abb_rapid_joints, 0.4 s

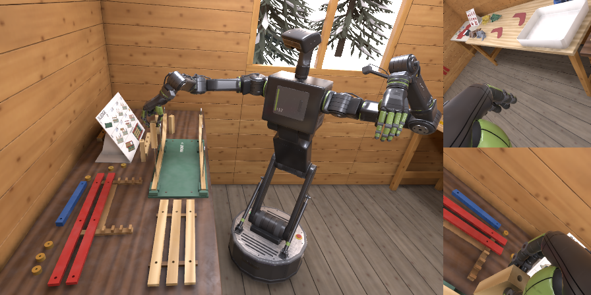R joints 83 53 -64 80 46 -96 66, 588 -433 322, -1 -1 -100, 65 -76 0, 19, tips 15 30 124, 23 64 125, 6 64 125, -10 43 56, -22 42 50. L joints 119 82 -68 114 89 -106 39, 360 400 489, 1 0 -100, -99 -17 -1, 96, tips 15 12 123, 21 -106 124, 4 -106 125, -13 -107 122, -28 -104 102. Torso joints 465. Base. Camera 1340 408 831, -74 -47 -48, -56 82 7
T_ROB_R: MoveAbsJ [82.9,52.5,-64.2,79.5,45.8,-96.2,65.5], vmax, fine, tool0;
T_ROB_R: g_MoveTo 19.3;
T_ROB_R: Set_thumb [15.1,29.8,124.2];
T_ROB_R: Set_index [23.2,64.3,125.1];
T_ROB_R: Set_middle [6.0,63.9,125.4];
T_ROB_R: Set_ring [-9.9,43.2,55.6];
T_ROB_R: Set_little [-21.9,41.9,50.5];
T_ROB_L: MoveAbsJ [119.0,82.5,-68.4,114.3,89.4,-105.7,38.7], vmax, fine, tool0;
T_ROB_L: g_MoveTo 96.0;
T_ROB_L: Set_thumb [15.1,12.0,123.1];
T_ROB_L: Set_index [21.1,-105.7,124.2];
T_ROB_L: Set_middle [4.0,-106.2,125.3];
T_ROB_L: Set_ring [-12.5,-106.9,121.5];
T_ROB_L: Set_little [-28.1,-104.4,102.2];
Set_torso [465.2];
Set_base [0.0,0.0,0.0];

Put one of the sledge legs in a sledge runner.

T_ROB_R: MoveAbsJ [79.3,53.0,-64.4,80.4,44.8,-93.6,67.5], vmax, fine, tool0;
T_ROB_R: g_MoveTo 4.4;
T_ROB_R: Set_thumb [16.1,43.2,120.6];
T_ROB_R: Set_index [22.5,59.4,124.0];
T_ROB_R: Set_middle [6.4,56.9,122.6];
T_ROB_R: Set_ring [-10.3,42.6,55.8];
T_ROB_R: Set_little [-21.2,41.1,51.2];
Set_base [0.1,0.0,0.0];
